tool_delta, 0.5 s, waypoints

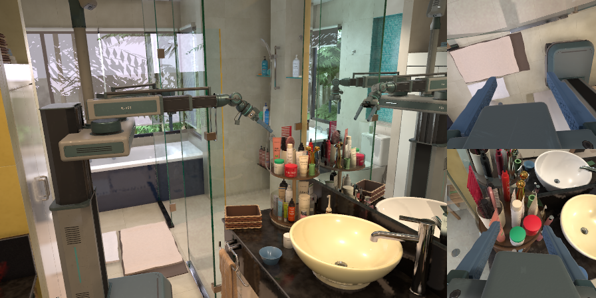R 227 345 1687, 74 67 2, 3 0 -100, 68. L -369 425 2204, 0 100 0, 21 0 -98, 80. Camera 880, -1 26 97, 100 3 0

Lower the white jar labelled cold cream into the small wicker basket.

R406500584500501500500 L500501628500500500500
